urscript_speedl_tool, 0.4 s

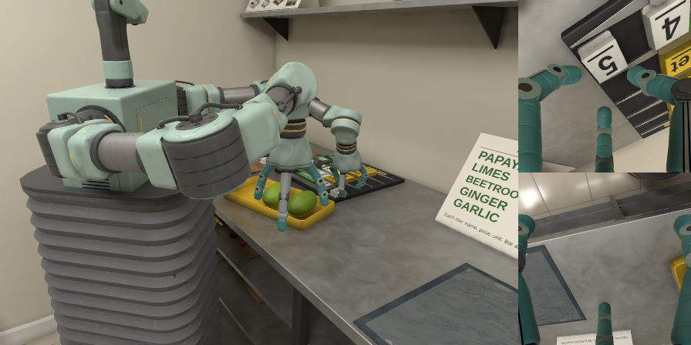R 58 336 688, 0 100 0, 20 0 98, 142, tips 0 -82 147, 71 41 147, -71 41 147. L 282 477 1107, 14 95 27, -56 -15 82, 54, tips 0 35 147, 31 -18 147, -30 -18 146. Base. Camera 523, 0 36 93, 100 0 0

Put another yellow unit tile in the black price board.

speedl(in_tool([0.000, 0.000, 0.000, 0.00, 0.00, 0.00]), a=5) # right
rq_move(0) # right
set_thumb([0.000, 0.000, 0.000]) # right
set_index([0.000, 0.000, 0.000]) # right
set_middle([0.000, 0.000, 0.000]) # right
speedl(in_tool([-0.002, 0.110, 0.021, 0.00, 0.00, 0.00]), a=5) # left
rq_move(158) # left
set_thumb([0.000, 0.000, 0.000]) # left
set_index([0.000, 0.000, 0.000]) # left
set_middle([0.000, 0.000, 0.000]) # left
set_base([0.000, 0.000, 0.000])
